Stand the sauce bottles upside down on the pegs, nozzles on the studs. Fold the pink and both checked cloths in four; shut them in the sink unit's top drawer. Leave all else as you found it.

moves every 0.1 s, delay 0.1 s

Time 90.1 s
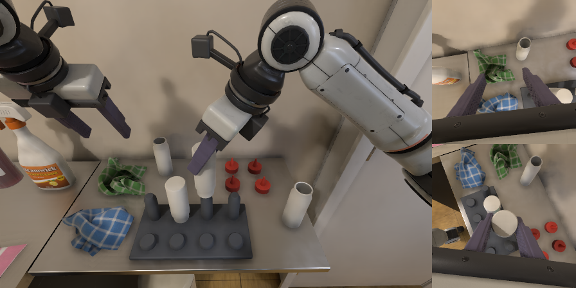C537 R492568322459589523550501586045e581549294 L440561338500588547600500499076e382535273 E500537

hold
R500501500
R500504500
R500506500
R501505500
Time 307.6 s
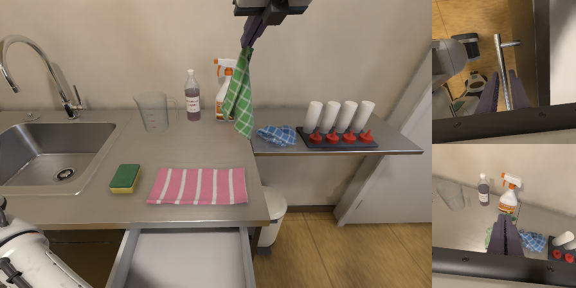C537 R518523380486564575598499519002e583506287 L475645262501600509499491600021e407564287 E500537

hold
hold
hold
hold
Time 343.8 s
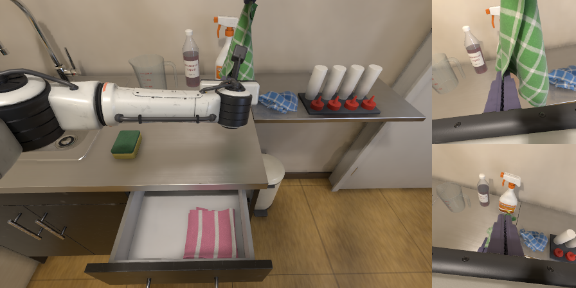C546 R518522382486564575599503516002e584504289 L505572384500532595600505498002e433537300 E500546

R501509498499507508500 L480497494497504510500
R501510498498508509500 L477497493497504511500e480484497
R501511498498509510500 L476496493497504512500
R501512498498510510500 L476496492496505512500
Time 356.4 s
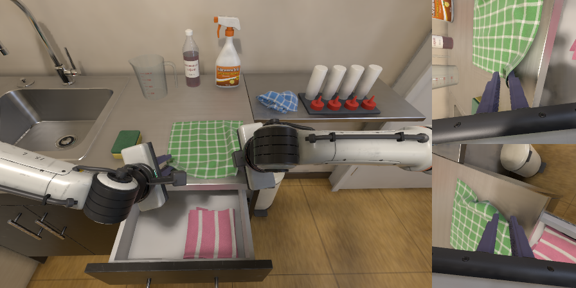C546 R517608336494582557517557419022e596548289 L466608336507564576528572437017e394531285 E500546

hold
hold
R500498499 L500499498
R500496497 L500497496
R500493495 L499495494
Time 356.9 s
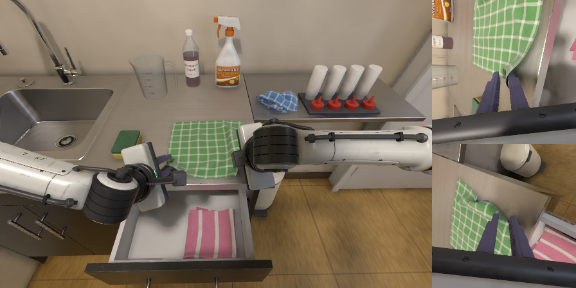C546 R517607335494582557517557419022e596548289 L466608335507564576528572437017e394530285 E500546

R501491493 L499493491
R502488492 L499490489
R501486491 L499489487
R501487493499501500500 L499489487500499500500
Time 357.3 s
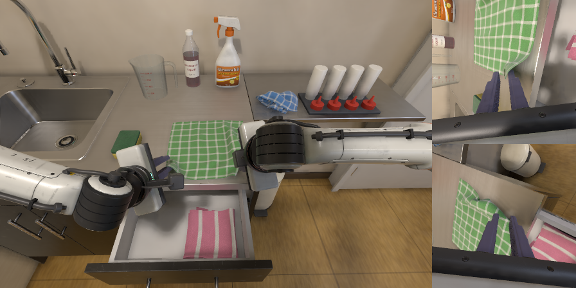C546 R517603332494582557517557420022e597546289 L466604331507564576528572437017e393528284 E500546

R501488496497501500503 L498489488499498499500
R502491501495501499500 L498490492498496497500
R502493505494502499506 L498491495497493496500
R501494508493502500500 L498492499497490495500
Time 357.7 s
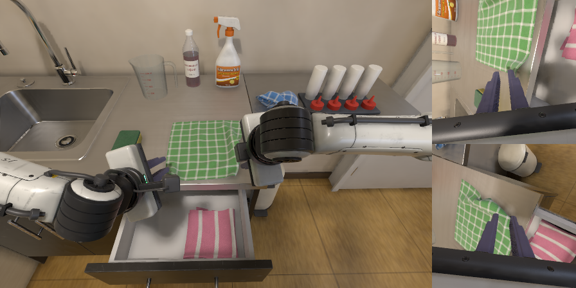C546 R518598332495586551516551416028e596543290 L465599326505566575535569437017e392526283 E500546

R502494509492503500500 L498493502496487493503
R502494509492503500500 L498494504495486492500
R502495509493502500505 L498495505495486492504
R502495509493502500500 L498495505495486492500
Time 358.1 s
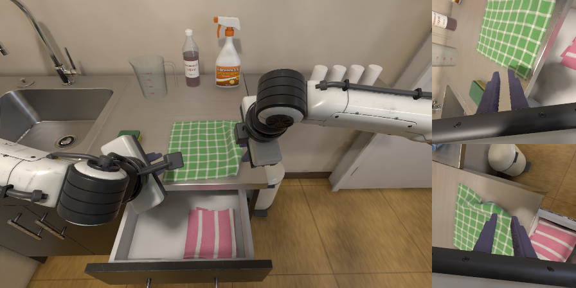C546 R519595335497591542512542410033e594541291 L464596327499570571552561440017e394526284 E500546

R502494509492502500500 L498494505495486492504
R502494509492502500500 L497494505495486492500
R502494509493503500505 L498494504495486492500
R502495509493503500500 L498495504495486492500
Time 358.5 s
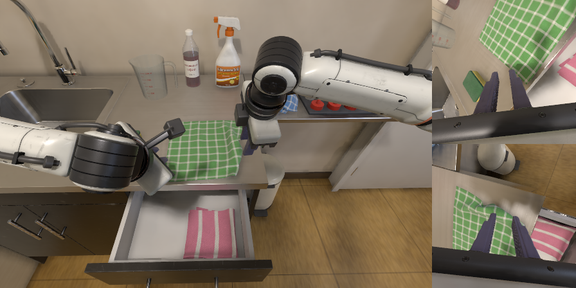C546 R520593339498595531509531405038e591539293 L463594330493576564571549449022e395525285 E500546

R501494509492502500503 L498495505495485492500
R502494510492502499500 L499494505495485492503
R502494509493502499500 L499494505495486492500
R502494509493503500500 L498494504495486492500
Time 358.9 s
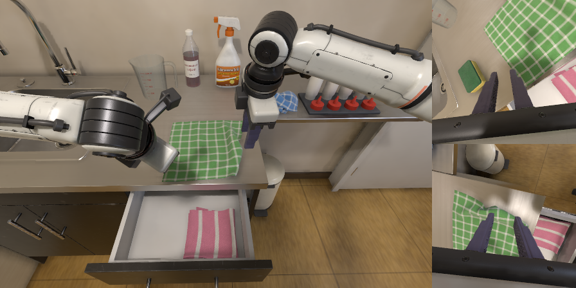C546 R520590343500598519506519402041e585537295 L463591332490582556586536464025e396525286 E500546

R501494509493503500505e487492505 L498495504495486493500
R501494509493502500500 L499494504495486493500
R502494509493502500500 L500494504495486492500
R501495507494502500500 L500495504495486492503
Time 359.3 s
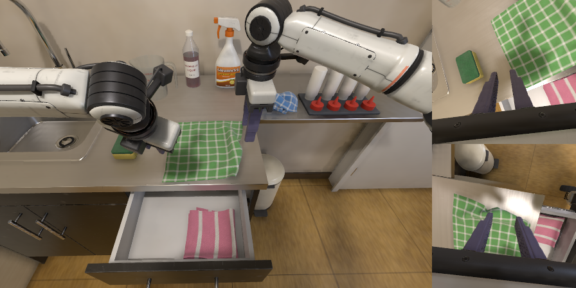C546 R521588347500600508502508400046e579534297 L462589333488588547596523482025e397525286 E500546

R501496506495502500500 L499494504496486492500
R501498504497501500500 L499494504496486492500
R500498502 L500494504495486492500
R500499501500500500500 L500495505495486492500
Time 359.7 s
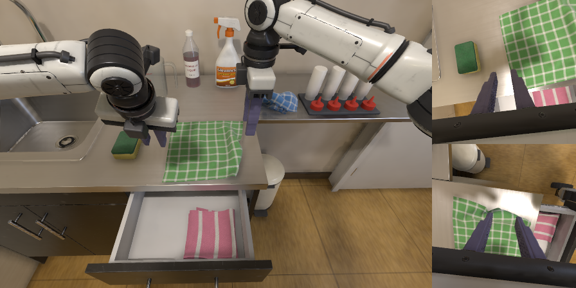C546 R521587349500600501500501400046e575533298 L462586335490592538600510502028e397525287 E500546

L500496505496485493503
L500497505496485494500
L500497505496485495500
L500499506497484495500e506498503
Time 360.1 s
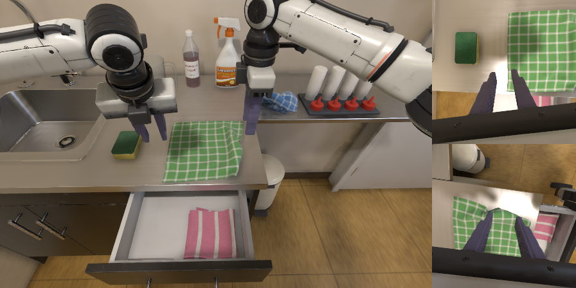C546 R521587349500600501500501400046e575533298 L462585337492595529597500524031e399525288 E500546

L501500507498483496504e506498503
L501501507498484497500e509499505
L501501506497484497500
L500502506497483497500
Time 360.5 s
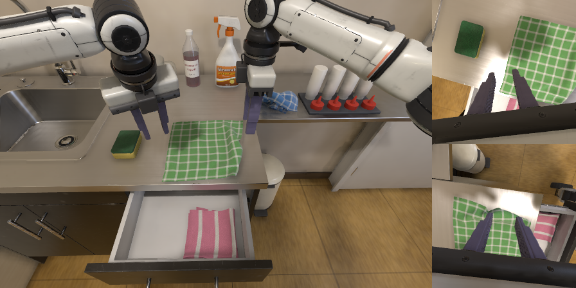C546 R521586349500600501500501400046e575533298 L462584340491597523588496548035e402524290 E500546

L500502506498483497503
L501501506498484497500
L501500506498484497500
L501501506498483497500
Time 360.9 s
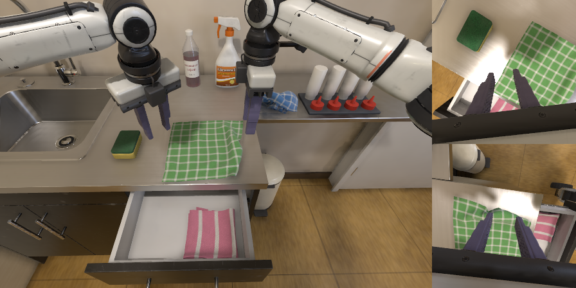C546 R521586349500600501500501400046e575533298 L462585343491598517572495569038e406525292 E500546

L501501506497483497504
L501501507497484496500
L501501507498484496500
L502501506498484497500
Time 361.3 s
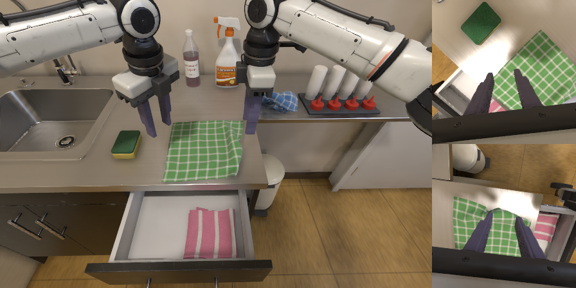C546 R521586349500600501500501400046e575533298 L463585346493599510552495586042e409527293 E500546

L502501506498483497503
L501501507498483497500e506498502
L501501507497484497500
L502501506497484497500
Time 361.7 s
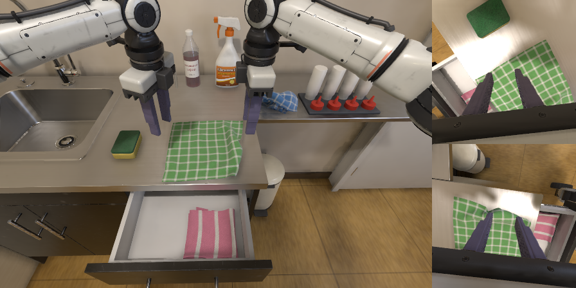C546 R521586349500600501500501400046e575533298 L463586349496600504525497597045e412526295 E500546

L502501506498485497503
L501501505499487498500
L501501504499489498500
L501500503499493498500
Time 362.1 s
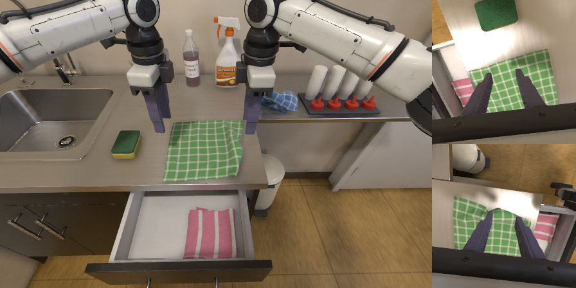C546 R521586349500600501500501400046e575533298 L464586351499600501506499600048e415527295 E500546

L500500502499496499500
L500500501
L500500501500499500500
L500500500
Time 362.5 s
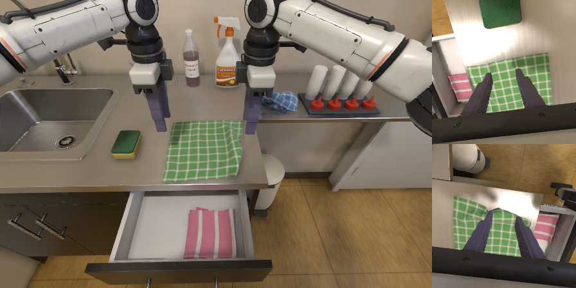C546 R521586349500600501500501400046e575533298 L464586352500600500500500600048e415528296 E500546

hold
hold
R498502501 L500502501
R496504502 L501504501
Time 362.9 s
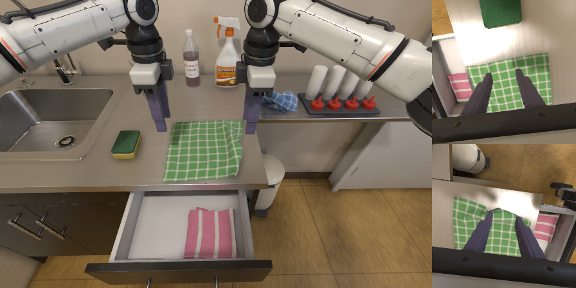C546 R521586349500600501500501400046e575533298 L464586352500600500500500600048e415528296 E500546

R492507504 L502508502500499500500
R488511506499499500500 L503511502
R484514507 L504513503500499500500
R482516508500498500500 L505515504500498500500
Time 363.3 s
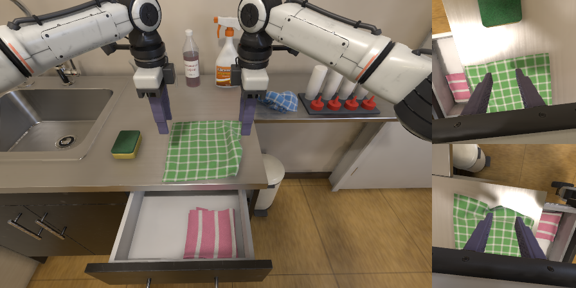C546 R517590352500600500501500400046e568535299 L465590353500600500499500600048e417530296 E500546

R482516509 L505516503
R482516509501498500500 L504516503501498500500
R482516508 L504517504
R483517507500498500500 L504517503500499500500
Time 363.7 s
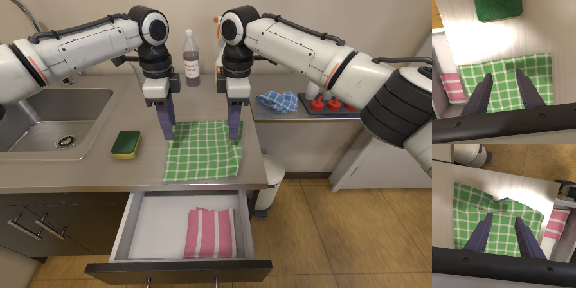C546 R509597355500600500504500400046e558537300 L467597354500600500496500600048e419534297 E500546

R487517507 L504516502500499500500
R491517505 L503517502e503504501
R494517503 L501517501
R497517501 L501516501
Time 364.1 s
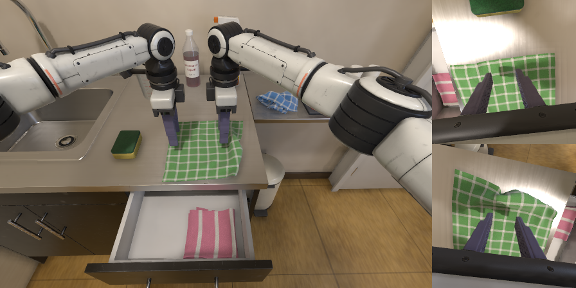C546 R504605358500600499505499400046e550540299 L469605355500600500495500600048e421536297 E500546

R499515501 L500515500500499500500
R500513500 L500513500
R501509500 L500509500
R501505500 L500506500
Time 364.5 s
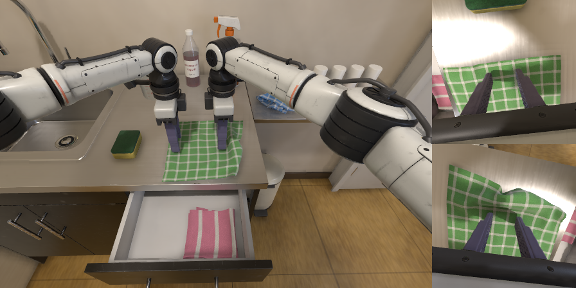C546 R504611358500600500505499400046e549543298 L469611355500600500494500600048e421539297 E500546

R500503500
hold
hold
hold
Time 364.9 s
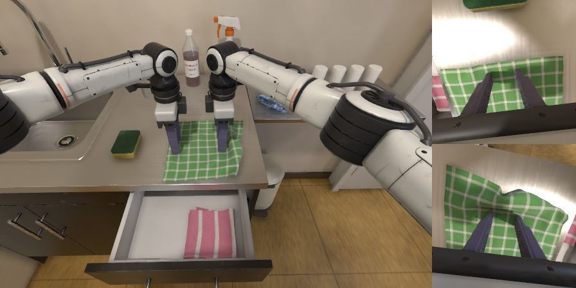C546 R504612358500600500505500400046e549544298 L469612355500600500494500600048e421540297 E500546

L500501500
R500502500 L500502500
R500504500 L500502500
R500505500 L500502501
R500504500 L500502500
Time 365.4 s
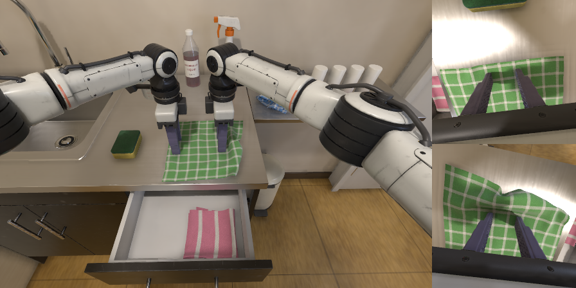C546 R504613358500600500505500400046e549544299 L469613355500600500494500600048e421540298 E500546

R500505500 L500502500
R500506500500500500496 L500502501500500500494
R500505500 L500502501
L500503500
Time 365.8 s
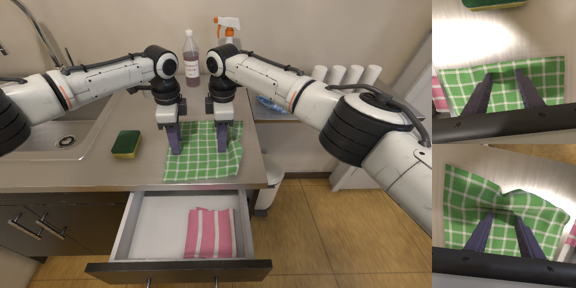C546 R504613358500600500505500400042e549544299 L469613355500600500494500600048e421540298 E500546

hold
hold
L499504501
hold
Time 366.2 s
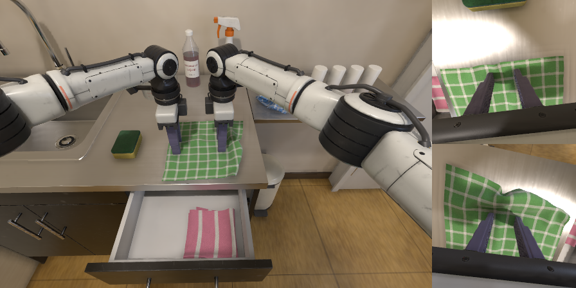C546 R504613358500600500505500400042e549544299 L469613356500600500494500600042e421540298 E500546

hold
R500505500499500500494 L500503501500500500494
hold
hold
hold
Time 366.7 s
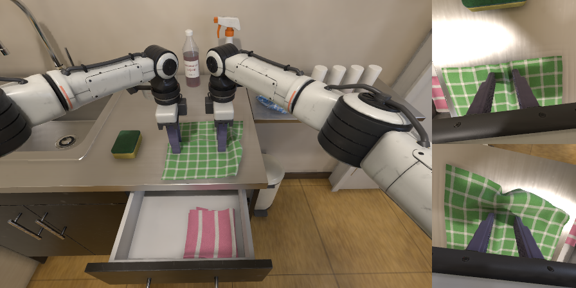C546 R503613358500600500505500400036e549544299 L469613356500600500494500600036e421540298 E500546

R501505500500500500494 L499504500500500500494
hold
hold
hold
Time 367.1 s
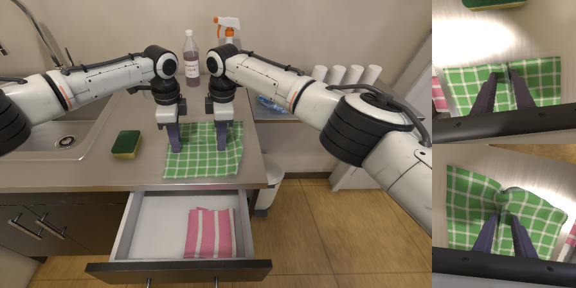C546 R503613358500600500506500400031e549544299 L469613356500600500494500600030e421540298 E500546

R501505500499500499494 L499503501500500500495
hold
L499503501500500500497
R501505500500500500500
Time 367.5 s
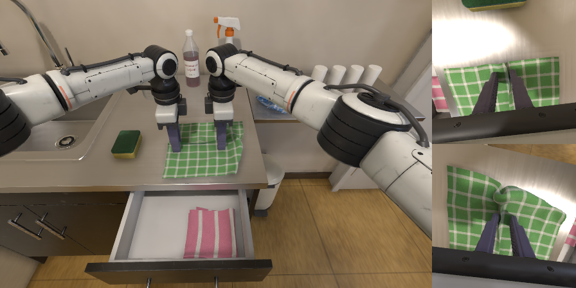C546 R503613358500600500506500400025e549544299 L469613356500600500494500600023e421541298 E500546

R501506500500500500494 L500503500500500500497
hold
R501505501 L499503501500500500497
hold
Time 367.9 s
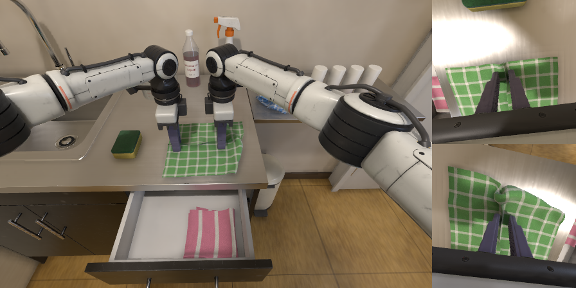C546 R503613358500600500506500400019e549544299 L469613356500600500494500600017e421541298 E500546

R501505500499500500494 L499504501500500500496
hold
L499503500
hold
R501506500500500500495 L499503501500500500495
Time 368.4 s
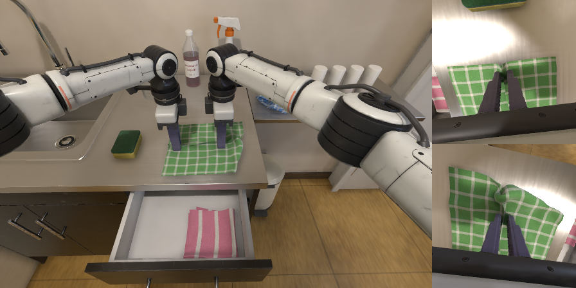C546 R503613358500600500506500400014e549544299 L469613355500600501494499600014e421541298 E500546

hold
R501505500499500499497 L499503501500500500497
hold
R501505500500500500497
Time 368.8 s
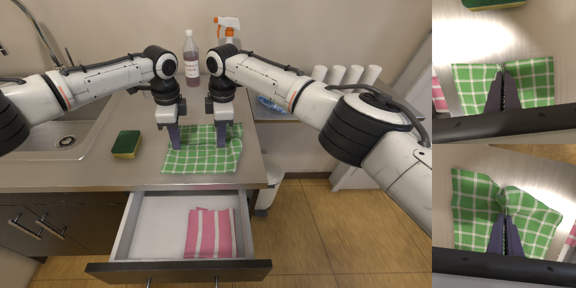C546 R503613358501600500506500400003e548544299 L469613356500600501494499600003e421541298 E500546

L499504500
L499503500500500500497
R501506500
hold
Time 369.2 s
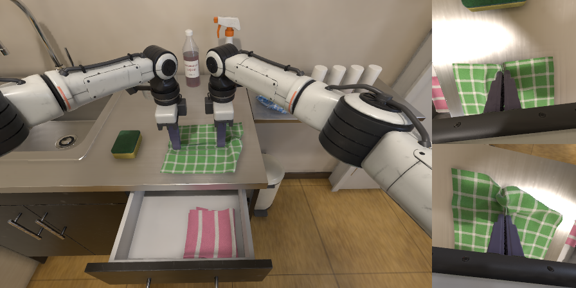C546 R503613358500600500506500400002e549544299 L469613355500600501494499600003e420541298 E500546

R501505500499500500504 L499504501499500500504
hold
hold
hold
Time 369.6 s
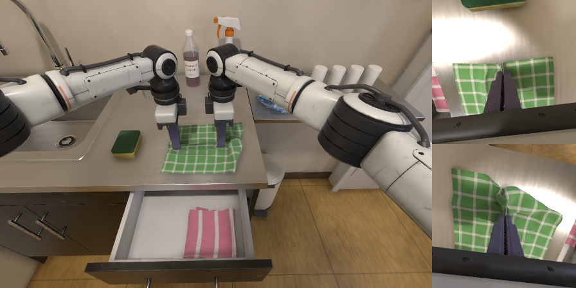C546 R503613358500600500506500400002e549544299 L469613356500600500494500600003e421541298 E500546

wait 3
R501503500500501499500 L499502501
R501501501 L499499502501500500500
R501496503501500500500 L499494504502500500500
R500490504502500500500 L498489505502500501500
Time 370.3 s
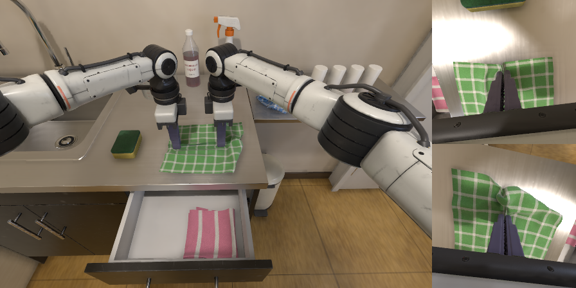C546 R504612359500600501506501400002e549544298 L468611356500600502494498600003e420540297 E500546

R500484505503501500500 L499484505502501501500
R499481505503501500500 L499481506503501500500
R499479506503501500500 L498479508504501500500
R498478506504501500500 L498479508504501500500
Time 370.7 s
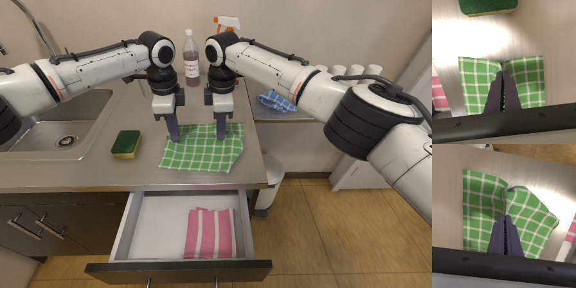C546 R503604361500600505504505400002e550540299 L468604359500600506496494600003e419536297 E500546

R498478507504501500500 L498479508503501501500
R499479507504501500500 L498478508503501501500
R499479506503501500500 L499478508504501500500
R499478506504501500500 L498478508504501500500
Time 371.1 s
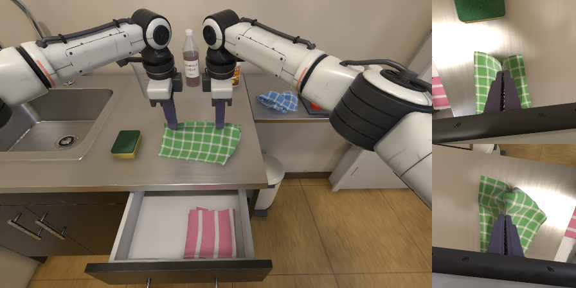C546 R502595363500599511503511401002e550536299 L467594362500599512497488599003e419532297 E500546

R498478506504501500500 L498479507504501500500e500486500
R498479507504501500500 L498479508504501500500
R498480506503501500500e496487499 L498479508503501501500
R498480506503501499500e495485498 L498480507503501500500
